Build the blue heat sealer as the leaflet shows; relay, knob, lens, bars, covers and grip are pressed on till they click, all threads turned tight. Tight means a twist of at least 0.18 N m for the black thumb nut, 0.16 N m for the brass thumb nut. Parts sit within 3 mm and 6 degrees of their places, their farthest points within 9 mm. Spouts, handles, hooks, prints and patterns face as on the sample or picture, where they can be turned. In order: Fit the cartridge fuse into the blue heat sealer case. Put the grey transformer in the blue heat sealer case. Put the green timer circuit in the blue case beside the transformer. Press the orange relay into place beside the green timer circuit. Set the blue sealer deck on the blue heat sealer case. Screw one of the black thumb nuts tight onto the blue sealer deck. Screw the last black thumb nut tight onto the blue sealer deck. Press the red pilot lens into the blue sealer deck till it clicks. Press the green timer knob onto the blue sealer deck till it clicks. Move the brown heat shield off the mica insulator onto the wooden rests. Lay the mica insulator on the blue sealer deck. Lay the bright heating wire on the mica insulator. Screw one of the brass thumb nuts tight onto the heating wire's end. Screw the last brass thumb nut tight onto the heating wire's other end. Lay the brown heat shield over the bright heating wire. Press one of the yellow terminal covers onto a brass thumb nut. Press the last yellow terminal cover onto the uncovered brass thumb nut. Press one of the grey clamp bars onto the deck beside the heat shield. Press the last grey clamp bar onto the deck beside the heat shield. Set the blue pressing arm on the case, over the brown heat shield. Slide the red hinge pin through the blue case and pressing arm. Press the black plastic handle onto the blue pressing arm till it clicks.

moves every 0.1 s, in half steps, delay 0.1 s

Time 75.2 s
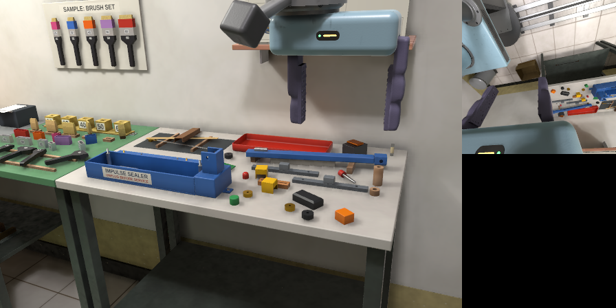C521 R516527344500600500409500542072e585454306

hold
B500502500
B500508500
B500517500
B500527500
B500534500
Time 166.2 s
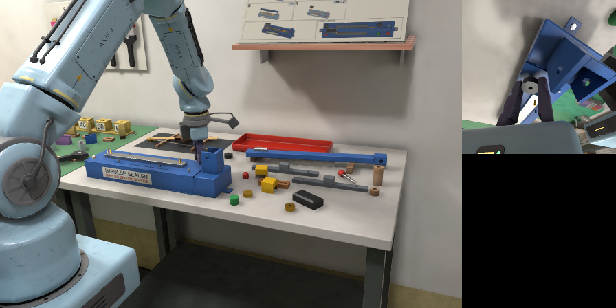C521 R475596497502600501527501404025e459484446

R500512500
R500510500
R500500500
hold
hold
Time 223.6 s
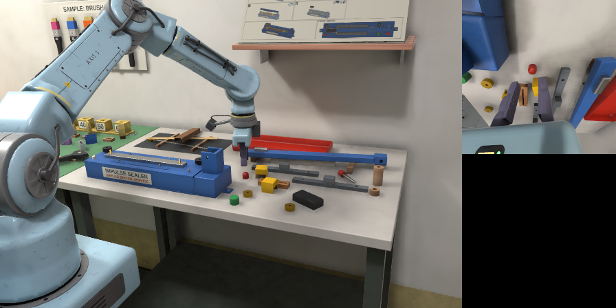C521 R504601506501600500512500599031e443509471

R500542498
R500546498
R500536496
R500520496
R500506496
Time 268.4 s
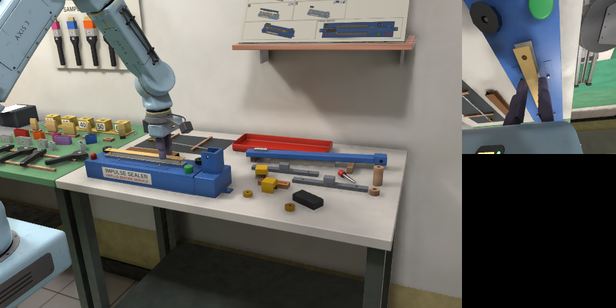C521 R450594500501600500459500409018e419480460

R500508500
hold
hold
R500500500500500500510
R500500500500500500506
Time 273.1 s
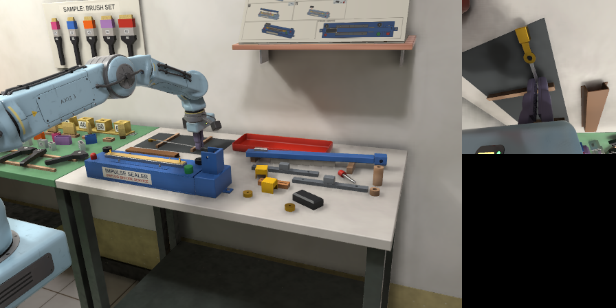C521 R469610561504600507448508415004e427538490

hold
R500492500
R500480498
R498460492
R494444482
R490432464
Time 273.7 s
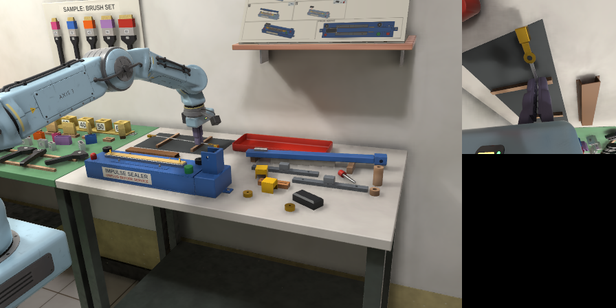C521 R468602559504600507448508415004e426529488

R486430448500498500500
R482444434500496500500
R477462422500496500500
R475478412498494500500
R473490404498494502500
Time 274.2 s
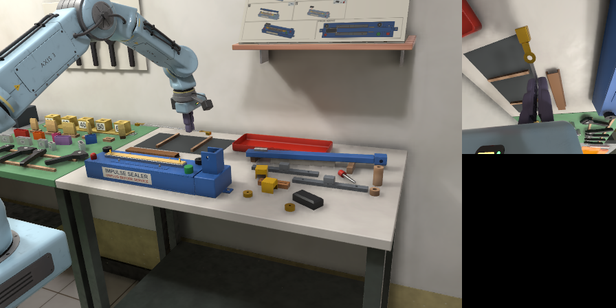C521 R462589540505600507451509413004e422499476

R471498396498494502500
R469500388500494500500
R469502388500494500500
R469506392498494502500
R473510406498494502500
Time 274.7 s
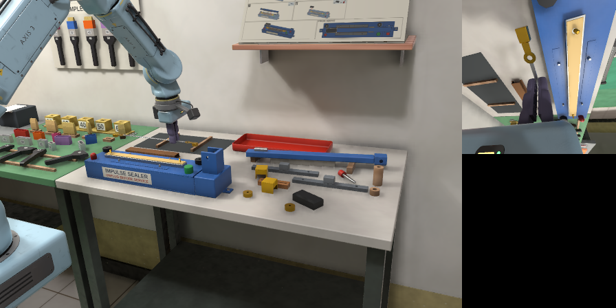C521 R453589508504600507457508410004e419481460

R484512438
R492512470
R496508488
hold
hold
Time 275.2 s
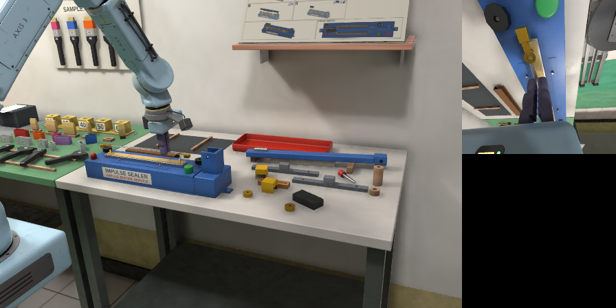C521 R451591501503600507458508410004e420478456

R500504502496500502500
R502506500492500502500
R502508500492500502500
R502506500492500504500
hold
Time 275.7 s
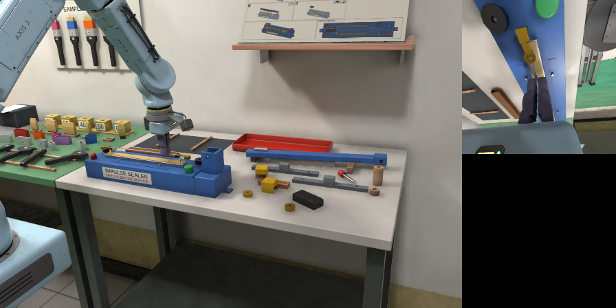C521 R451593502501600501458502409004e420480459

hold
hold
hold
R500502500
R498504500
R498508500
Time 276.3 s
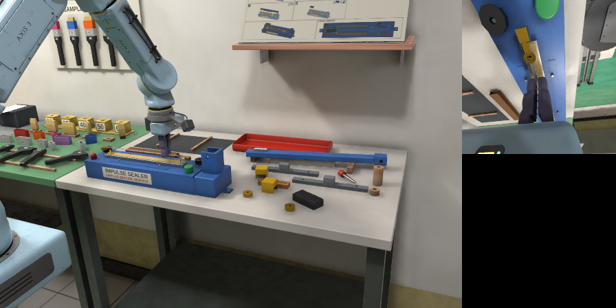C521 R451593502501600501458501409004e420480459

R500510500
R500512500
R500512500e498506510
R500508500
hold
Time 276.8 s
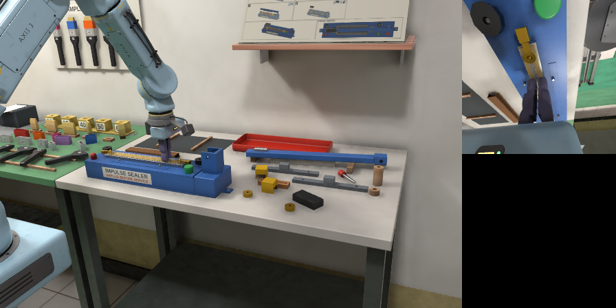C521 R451596502501600501458501409004e421482461

hold
hold
R500500500500498500500
hold
R500500500500498498500
hold
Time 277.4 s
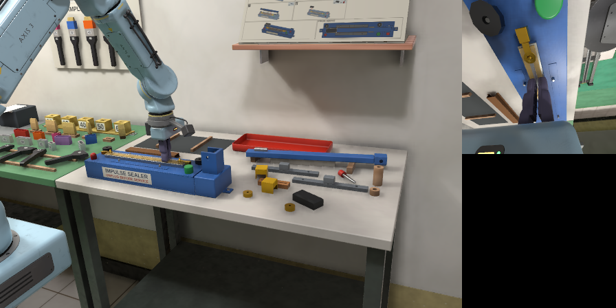C521 R451596502501600501458501409004e420482461

hold
R500500500498502498500
hold
R500500500500502498500
R502500500500502498500
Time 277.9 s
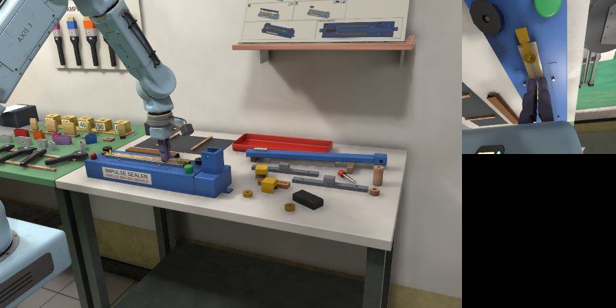C521 R451596502502600500457501409004e419482461

R500500500498502498500
R500500500498500498500
hold
R500500500498498496500
R500500500
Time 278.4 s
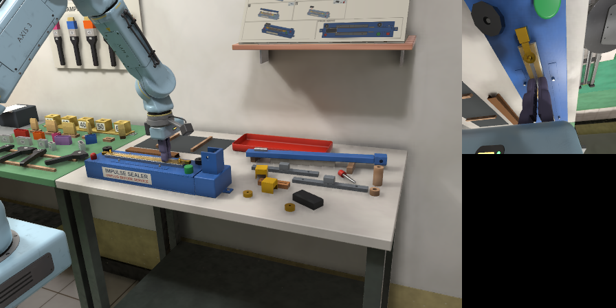C521 R451596502503600499458501409004e418482462

hold
R502500500500500498500
hold
hold
R500500498500500498510
R500500498500500498507
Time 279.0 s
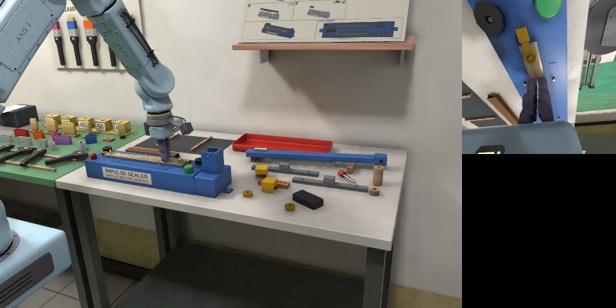C521 R451596502504600499458501409006e418481462

hold
hold
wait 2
R500498500500500500521
R500494498
R498486498
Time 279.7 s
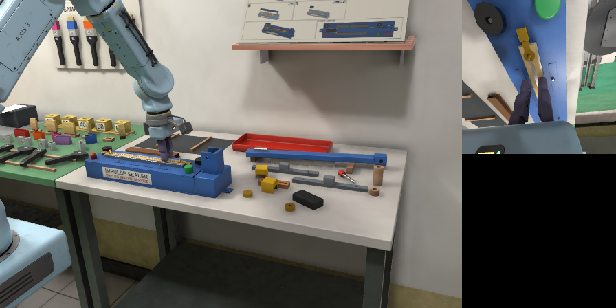C521 R451595501505600499458501409021e417481462

R500478496
R506466494
R518456490
R536438482500496502500
R556428470500494502500
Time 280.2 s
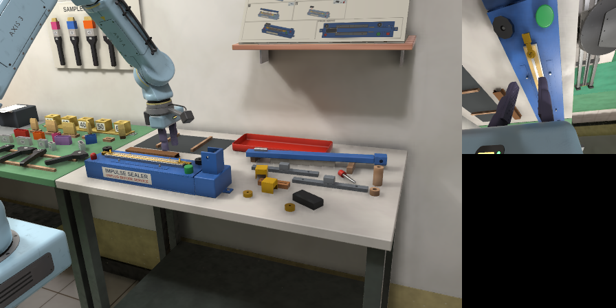C521 R457582498504600499460501408034e417475455

R576440457500492502500
R588464451500488502500
R596484447500486502500
R596496445500486504500
R598504447500486504500e558524476
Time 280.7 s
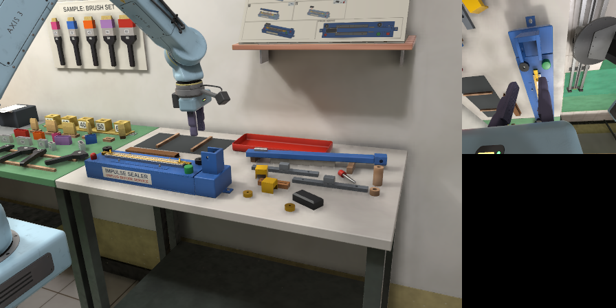C521 R481575484502600500471500404034e429475443

R598512447500488502500e558528480
R584536453502490502500e562536484
R568564462502492502500
R550588474500494500500
R536596482
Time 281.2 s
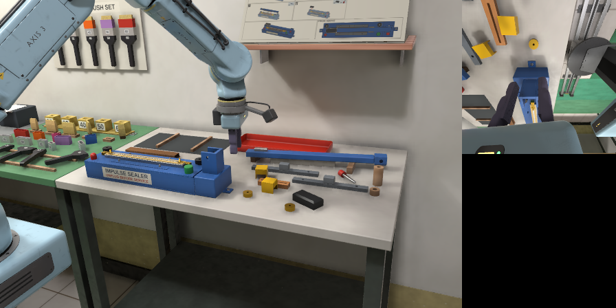C521 R499588474501600500478501402034e445486440

R524580486500498500500
R514550492
R506524496
hold
hold
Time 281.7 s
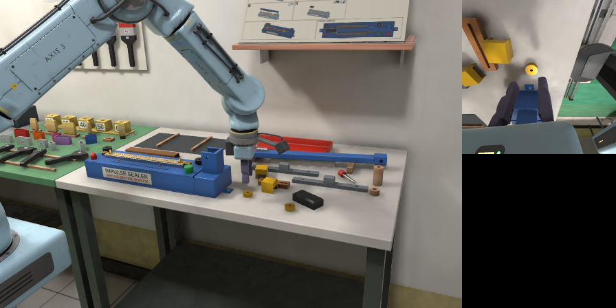C521 R503600472501600500479501402034e452494441

hold
R500514498500502500500
R500530498500504500500
R500544500
R500546502
R502534504
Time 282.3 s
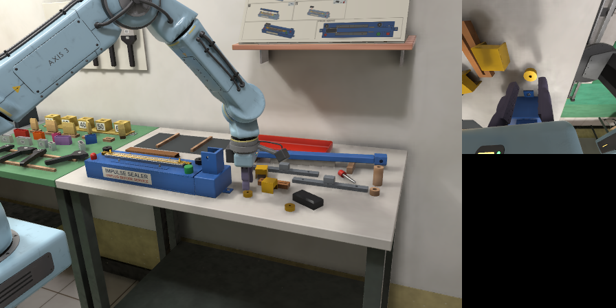C521 R503607471500600500477500403034e455499443

R502520504
hold
R500502502
R500500500
hold
R500500500500502500480
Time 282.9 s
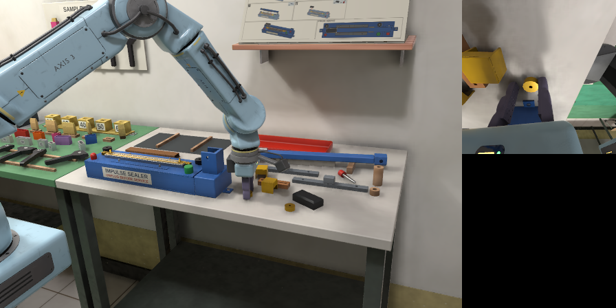C521 R503611472501600500477501403034e456501443

hold
R500500500
hold
hold
hold
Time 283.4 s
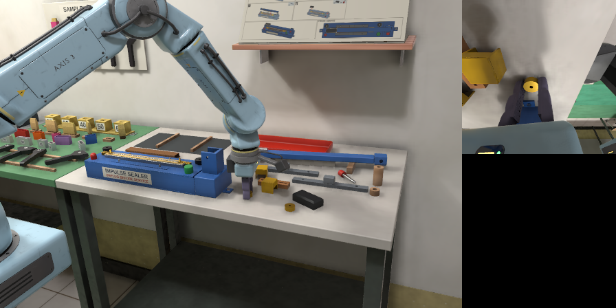C521 R503611472501600500476501403023e456501444

hold
hold
R500490500
R500478500
R500458500
R500438500
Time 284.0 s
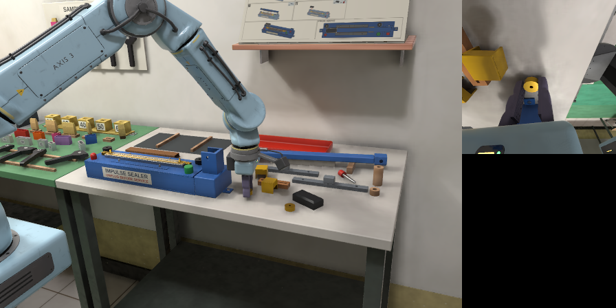C521 R503607472501600500476501403023e454498443

R500410500e466448488
R496396502500498500500
R482398510500496500500
R464410518500494500500
R434446532500488500500
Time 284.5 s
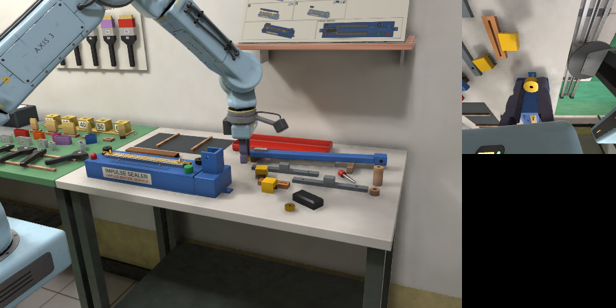C521 R499581474501600501479501402023e443483439

R408478545498484500500
R396496551498482500500
R390500555500480502500
R390500555500480502500
R390500555500480500500
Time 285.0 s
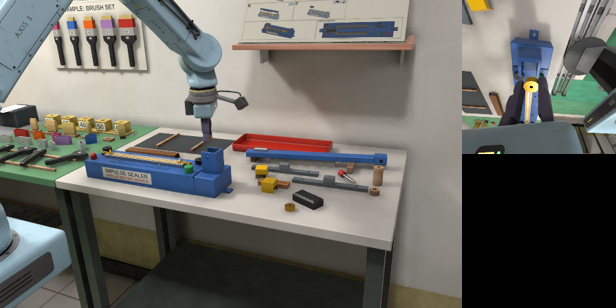C521 R475578486501600500495500400023e429474443

R390500555500480500500e444484526
R392500553500480500500e446488528
R392500555500480500500e450492526
R392500555500480500500e452494526
R388500555500480502500e452498528
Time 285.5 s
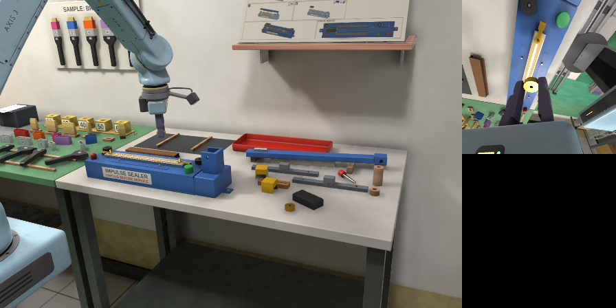C521 R442578503501600500516500401023e414471451

R384500557500480502500
R384502557500480500500
R396510553500480500500
R422530541500484500500
R446550526502490500500
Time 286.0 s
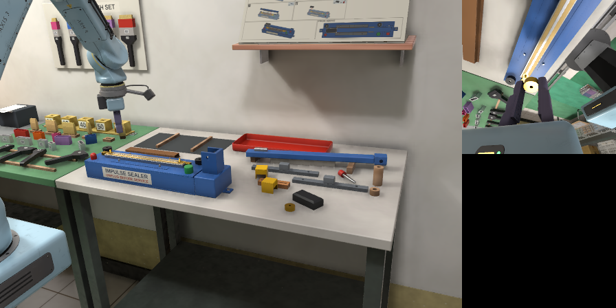C521 R415580517501600500533500406023e403474461

R472554514
R492546504
R500526500500500502500
hold
hold
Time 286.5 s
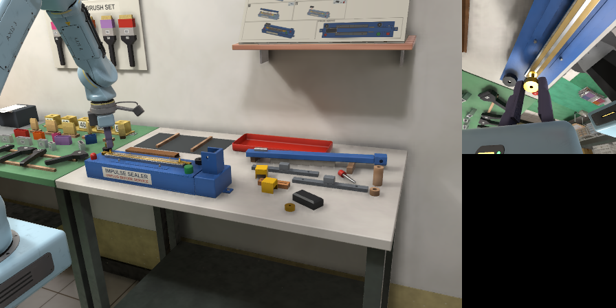C521 R410591520500600501536501407023e403479466

R500500500
hold
R500504500500500498500
R500510500
R500512500500500498500
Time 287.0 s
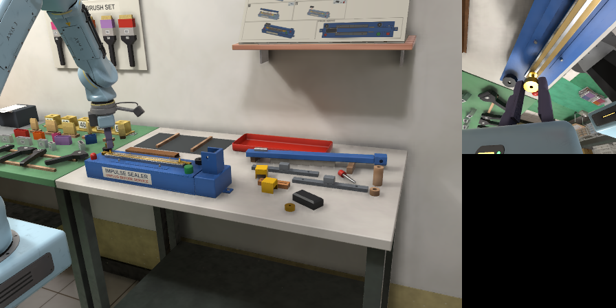C521 R410592520501600501536501407023e403479467

R502512498
R502512498
R500512500
R500510500
R500508500
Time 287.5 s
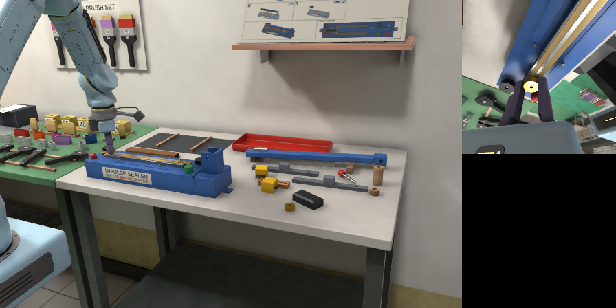C521 R410595519501600501536501407023e403481469

R500500500
hold
hold
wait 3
R500502500500518500500
R496502498500542500500
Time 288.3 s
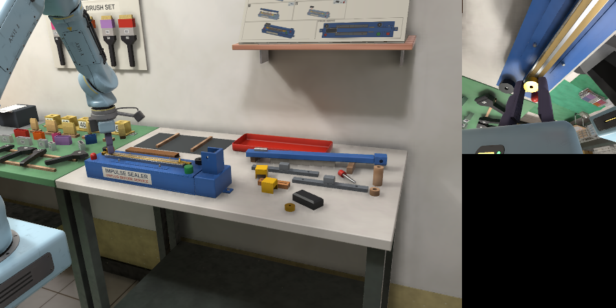C521 R410595519501600501531501405023e402481469

R494502498500572500500
R490502500500598500500
R490502502500610498500
R490502504500614498500
R490502506500612500500e444506516
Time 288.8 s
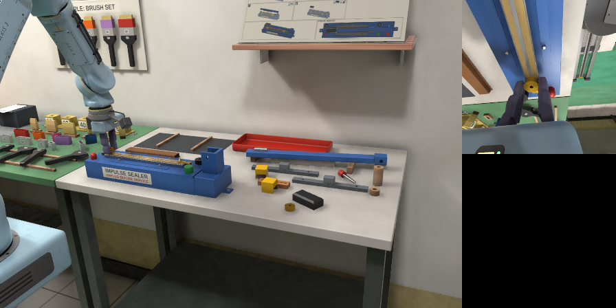C521 R407595520501600500438501422023e392480471

R492502508500612500500
R494502510500612498500
R496502510500614498500
R498502512500610500500
R500502512500612500500
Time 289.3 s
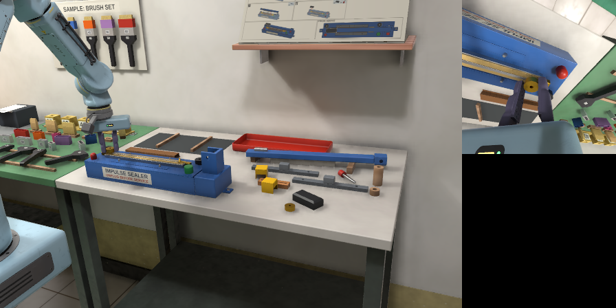C521 R406595522500600499400500506023e379483475

R504502512500612500500e450524518
R506502510500610500500
R508502510500610500500
R510502508500612500500
R510502506500612500500
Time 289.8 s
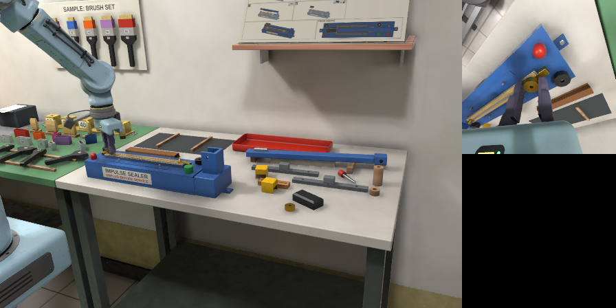C521 R408595524499600500456500590023e367490480

R512502504500612500500
R512502502500610500500e456538518
R512502500500608500500e456542518
R512502496500610500500
R510502494500610500500
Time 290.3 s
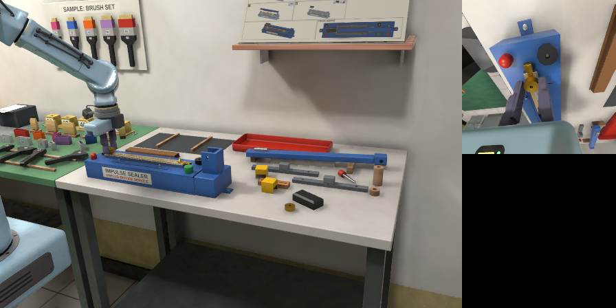C521 R410595524499600501557500582023e356499484

R510502492500612500500
R508502492498612500500
R506502490498612500500e460552512
R502502490500610500500e458554510
R500502490500612500500
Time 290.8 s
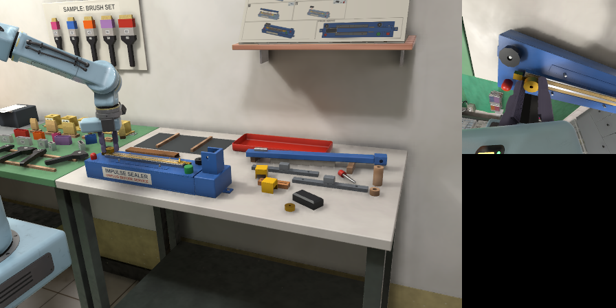C521 R412595522500600501600500491023e345512487

R498502490500612500500
R496502490500612500500
R494502492500612500500
R492502494500612500500
R492502496500608498500e470564504
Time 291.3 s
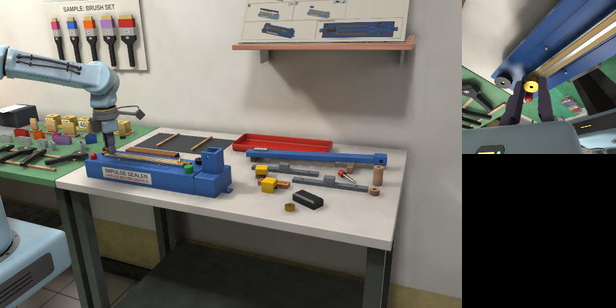C521 R410595519500600501540501408023e336526489

R492502498500586498500e478558504
R494502498500560500500e486550504
R498502500500532500500
hold
hold
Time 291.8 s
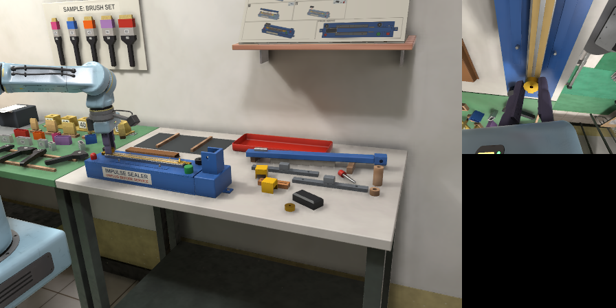C521 R409595519501600501493501400023e333536489

R500502496500496500510
R502500494500490500507
R504500494500472500500
R508500498500450500500
R510500502500420500500
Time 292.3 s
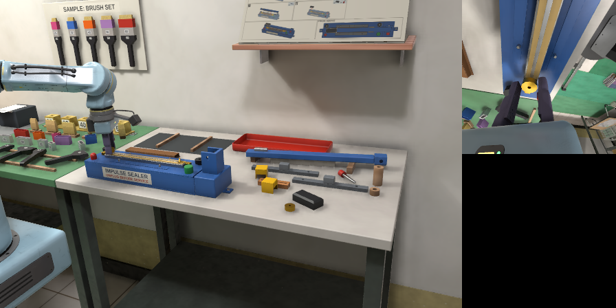C521 R410595518501600501514501401030e334532489

R512500506500396500500
R512498510500386500500
R510498512500386500500e532450498
R506500512500386500500
R504500514500384500500
